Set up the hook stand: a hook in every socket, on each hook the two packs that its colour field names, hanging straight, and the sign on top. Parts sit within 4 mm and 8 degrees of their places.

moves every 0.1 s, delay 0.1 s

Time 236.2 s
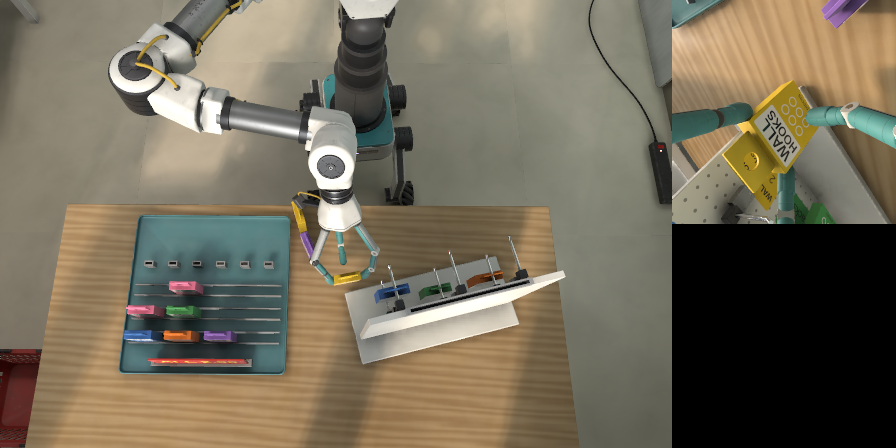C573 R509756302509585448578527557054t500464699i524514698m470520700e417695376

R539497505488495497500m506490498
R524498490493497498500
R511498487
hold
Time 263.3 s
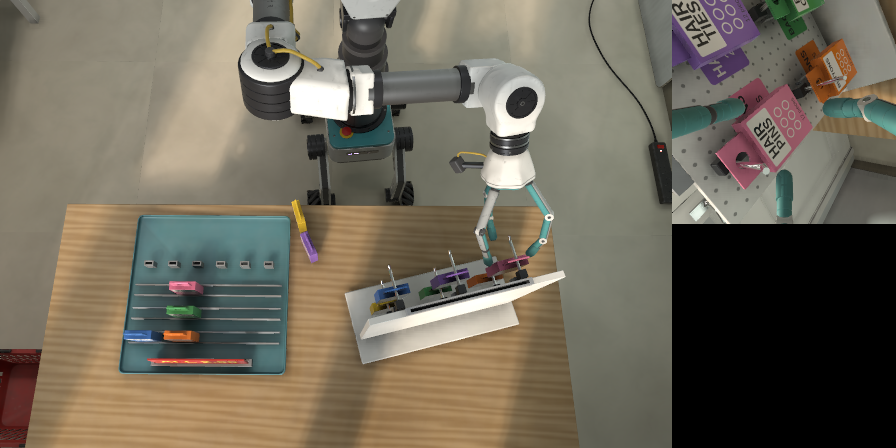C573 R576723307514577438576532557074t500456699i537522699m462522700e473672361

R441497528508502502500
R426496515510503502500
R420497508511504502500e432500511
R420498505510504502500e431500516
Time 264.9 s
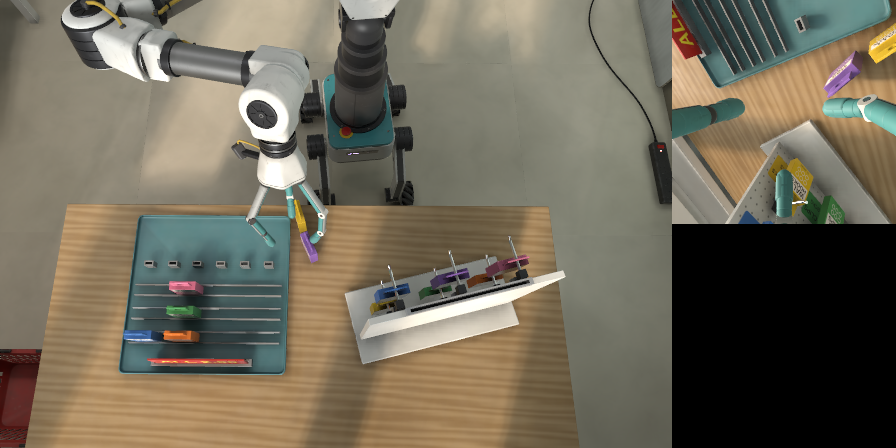C573 R477729314504591459583520552074t500456699i537522699m462522700e400682392

R424517485499504501500
R425519484498504500500
R425520481497503500500
R427522478496503500500
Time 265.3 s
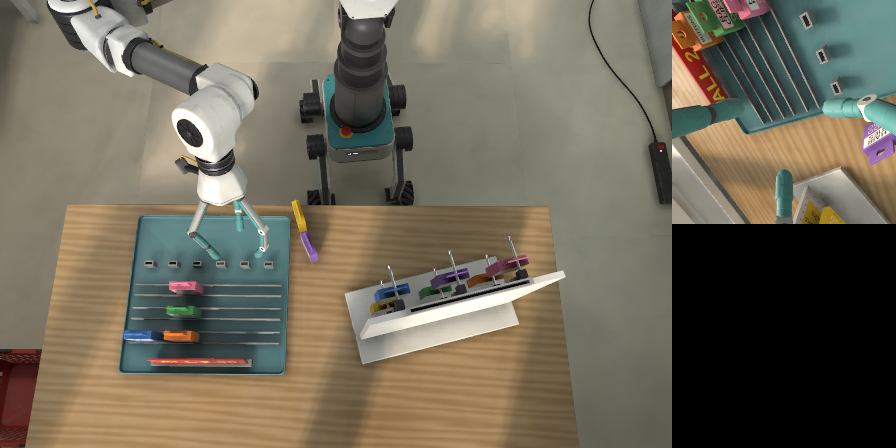C573 R451735308502591458585521548074t500456699i537522699m462522700e390687406

R428523476495502501500
R431526472495502501500
R433528469494502501500e494509512
R436530465492501500500e496507508
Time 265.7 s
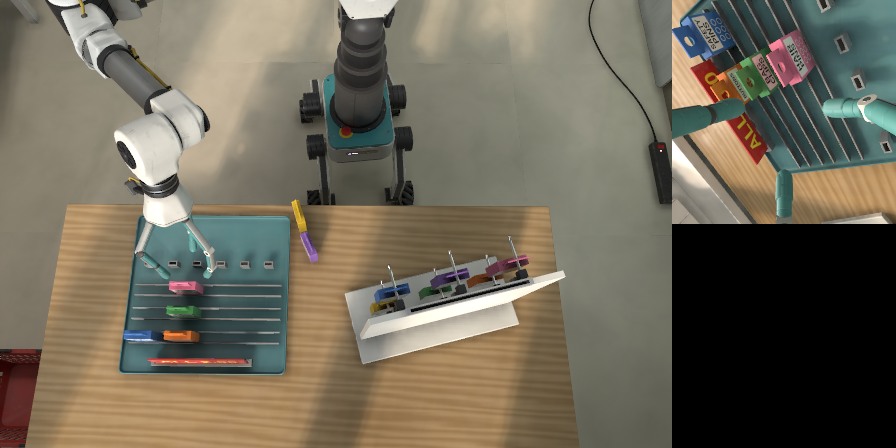C573 R426743300501589454586523545074t500456699i537522699m462522700e385692415

R439532463491501501500
R447533463491500501500
R458534466493500501500
R474534473
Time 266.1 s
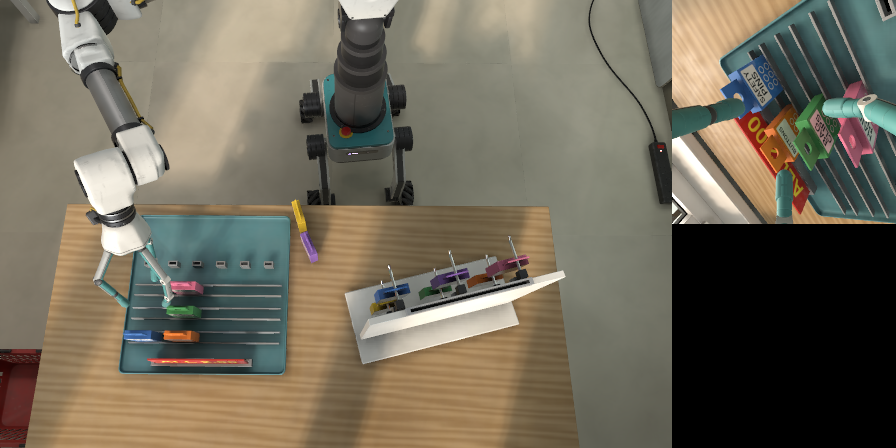C573 R404754287500585447587526543074t500456699i537522699m462522700e384695416

R488530481
R498520489
hold
hold
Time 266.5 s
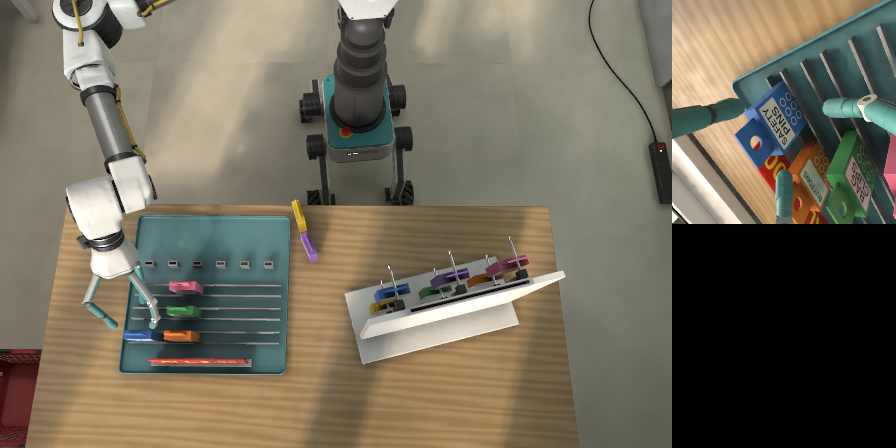C573 R397765279500583444586528542074t500456699i537522699m462522700e386698411

hold
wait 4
R501497501
hold
hold
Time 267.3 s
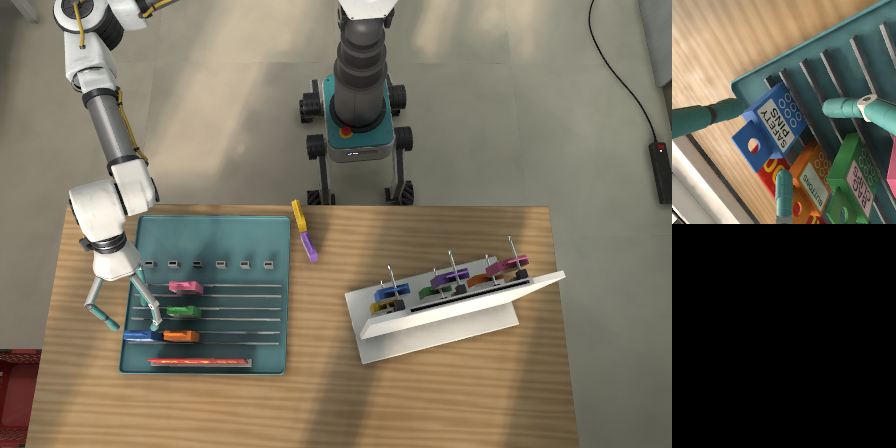C573 R397765278500583444586528542074t500456699i537522699m462522700e386698411

R502504496500501500500
R502510492
R503515489
R502514490500501500500
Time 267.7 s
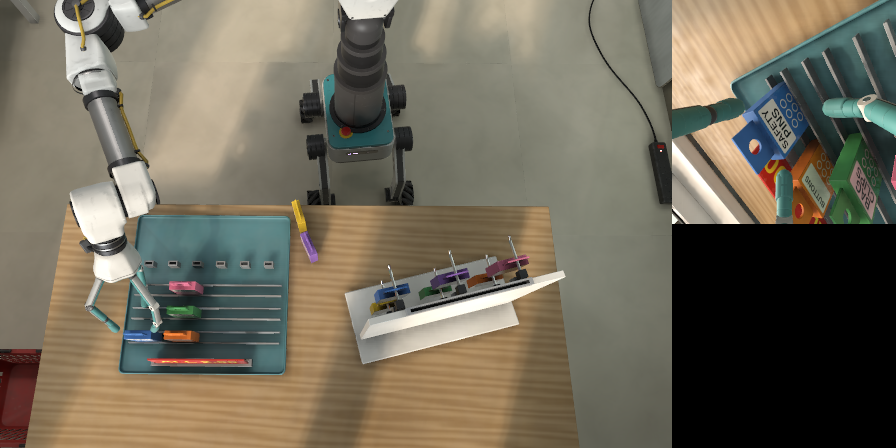C573 R397767277500583444587528541074t500456699i537522699m462522700e387698409

R502509494
R501503498
R501499500499500500500
hold
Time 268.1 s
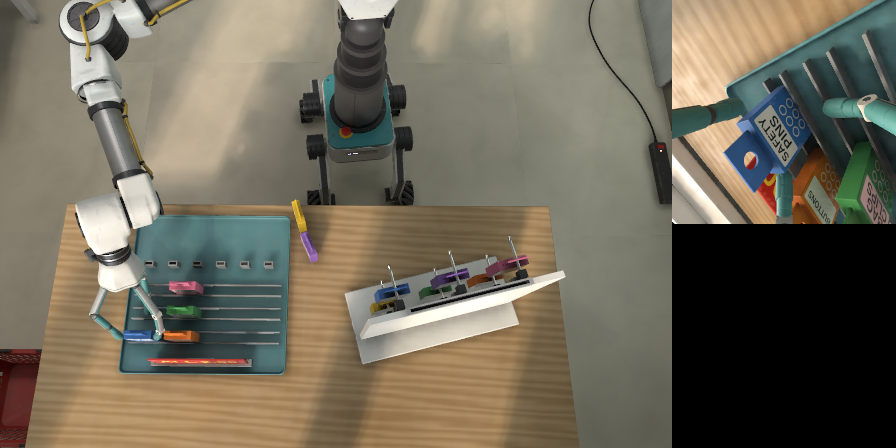C573 R398771274499583444587528540074t500456699i537522699m462522700e389700406

hold
hold
Rt500505500i496497500m505497499
Rt500511500i491494500m510494499
Rt500503500i496497500m504497500
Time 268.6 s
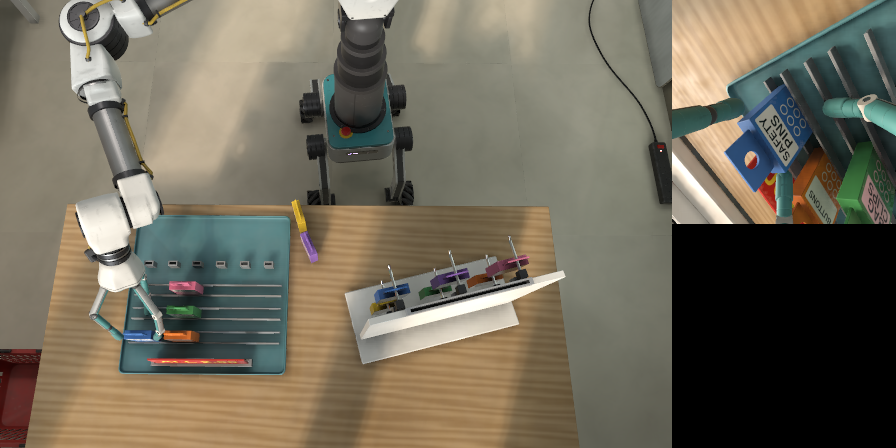C573 R398771274499583444587528540072t500458699i537521699m463521700e389700407

Rt500505499i492496499m507495499
R501493502
R501483502t500507499i494496499m509494499
R504467504501500500500t500507499i496498499
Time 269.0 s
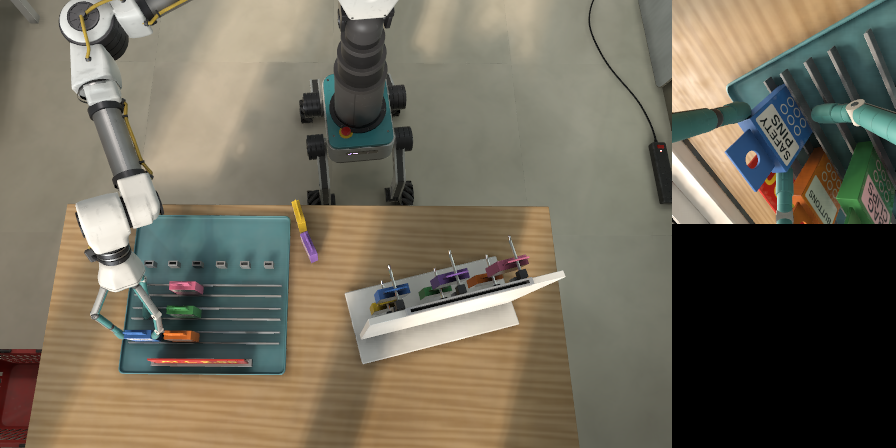C573 R398770274499583444587528540057t500463699i526515698m469520699e388699407

R509450507m507492499
R515437513503499500500t500507499m505491498e499481502
R521429519504499500500
R528428524505499500500
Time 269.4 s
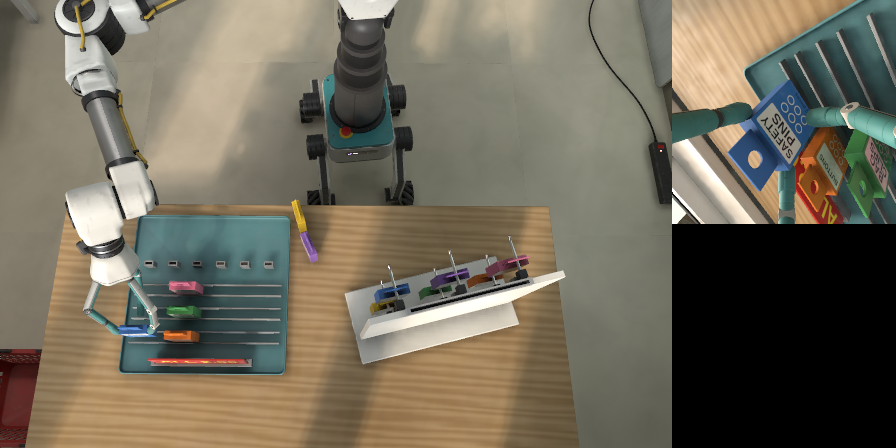C573 R400757276500583445587528541054t500463699i523514698m470520699e388696408

R535432527506498500500
R543438528505497500500
R550444529505496500500
R556451531504496500500e504483495
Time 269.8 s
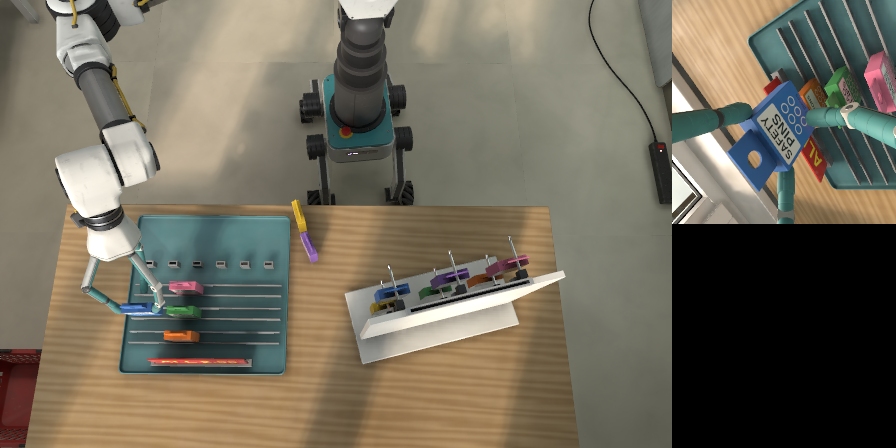C573 R410734284501586450586525544054t500464699i523514698m470520699e388690409

R561457531503496500500
R565463531502495501500
R569469530502495500500m506490498
R571474527502494500500
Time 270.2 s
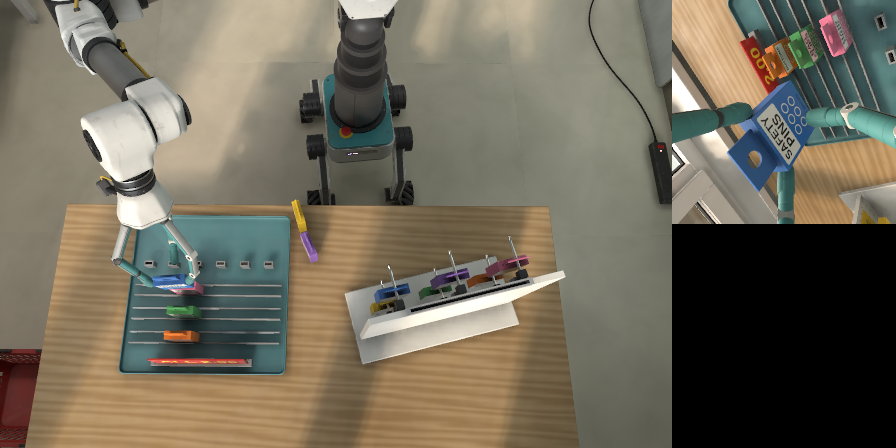C573 R433718295503588453583524550054t500464699i523514698m470520699e390683406

R574480525501494500500e515485482
R575486522500494500500
R577492520499495500500
R578497517499495499500
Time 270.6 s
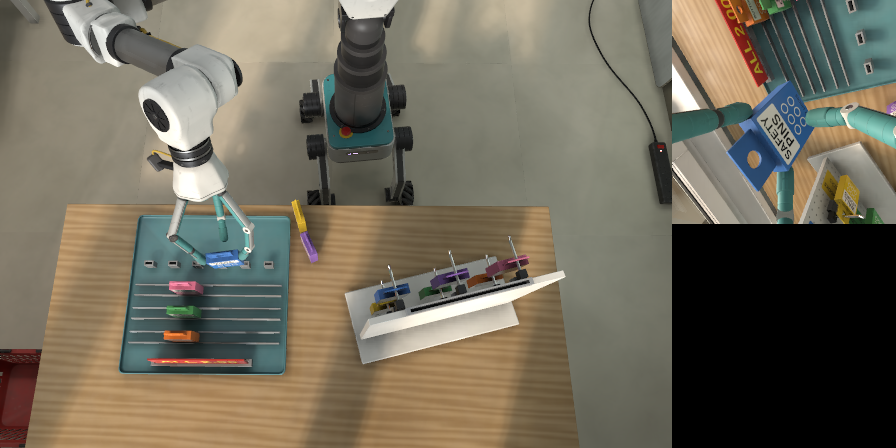C573 R455712302505588454580524554054t500463699i523514698m469519699e394679401

R579501514498495499500e526490472
R580505512498495499500
R579507511497495499500
R579511509496496499500
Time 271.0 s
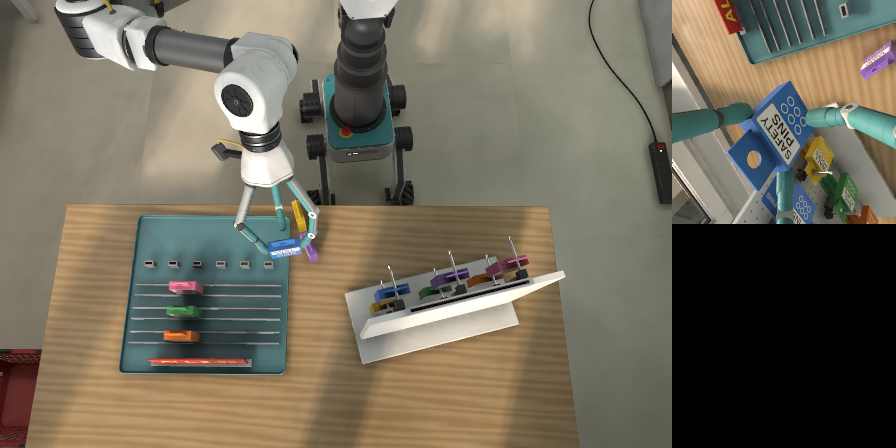C573 R481712307508587452577525558054t500463699i523514698m469519699e403675391

R578514506495496498500e538498467
R574516502495497498500
R566514497495498498500
R552511490496498499500
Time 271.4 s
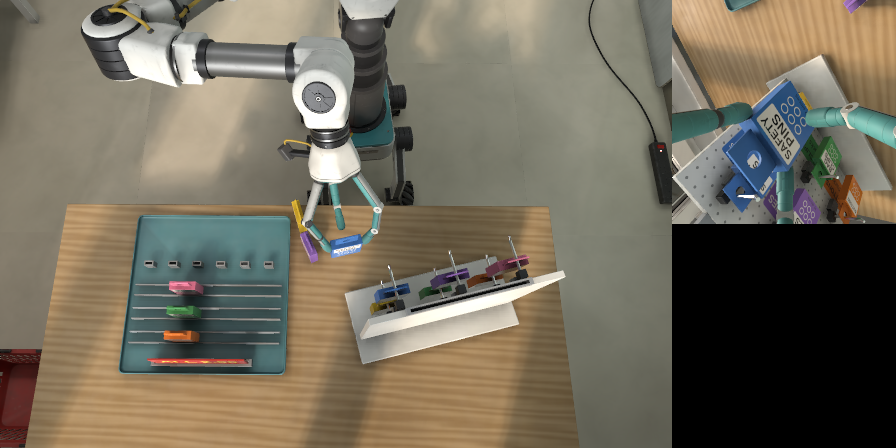C573 R508717308511585449575527560054t500463699i523514698m469519699e417674379

R534506482
R517502481
hold
R502499495
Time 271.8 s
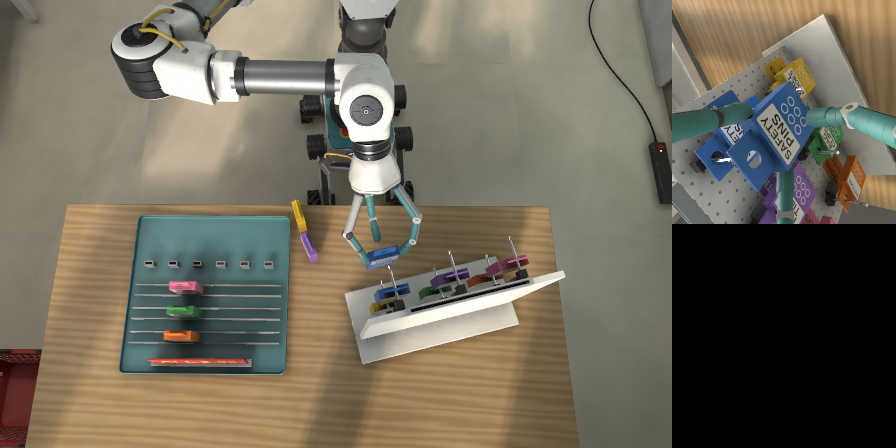C573 R522720303512583446574528561054t500463699i523514698m469519699e427675372

R501498500499500499500
hold
hold
R503498495501501500500
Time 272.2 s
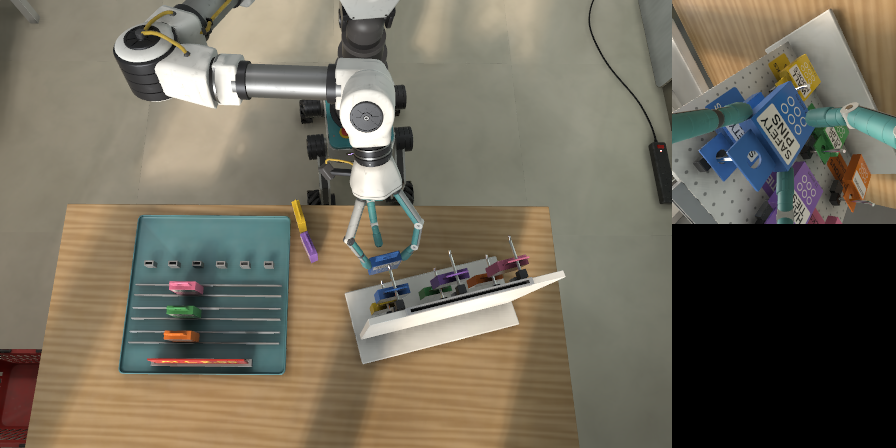C573 R522720301513583446575528561054t500463699i523514698m469519699e428675371

R504498489501501499500
R506499484501501499500
R505502482
R505504483500500500500
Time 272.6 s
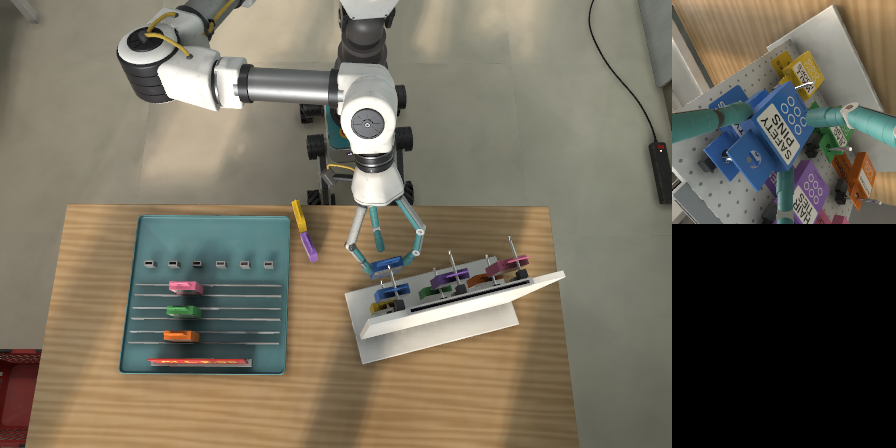C573 R523720298513583447575526560054t500463699i523514698m469519699e429676370

R505505484500499500500e505503497
hold
hold
R501499500
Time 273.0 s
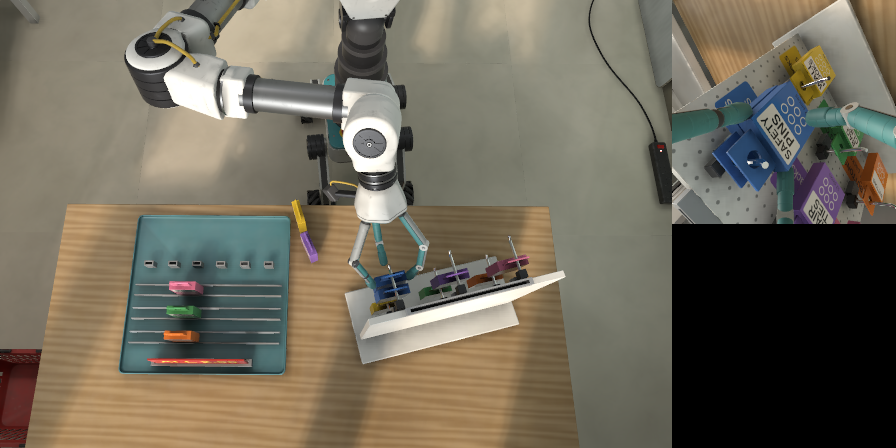C573 R524722292514584447575526561054t500463699i523514698m469519699e432676369

hold
hold
hold
hold
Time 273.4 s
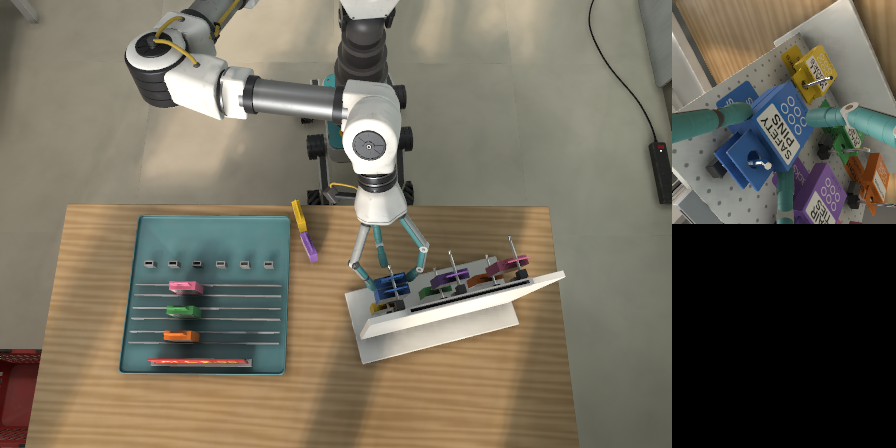C573 R524722292514584447575526561054t500463699i523514698m469519699e432676369

hold
R501499502
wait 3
Rt500505500m504493499
Rt500502500m501498500
Rt500499500i501500500m499500500
Ri501501500m499501500
